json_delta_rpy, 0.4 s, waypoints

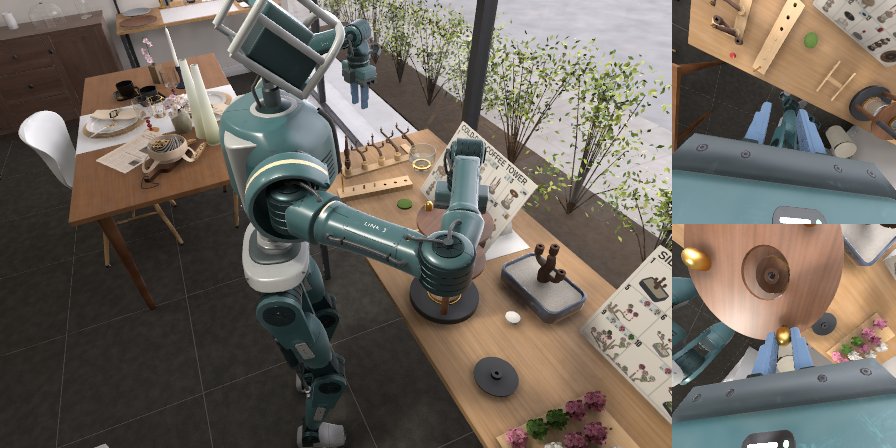R 415 -153 341, 0 0 -100, 93 -37 0, 20. L 267 373 431, 0 1 -100, 48 -88 -1, 36. Base. Camera 97 -899 1053, 4 75 -66, 99 -11 -7

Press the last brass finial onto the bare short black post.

{"right": {"position": {"x": 0.6, "y": 0.1, "z": -9.7}, "rotation": {"roll": 0.0, "pitch": -0.1, "yaw": 0.0}, "grip": 0.11}, "base": {"forward": 0.0, "left": -0.1, "turn_left": 0.0}}
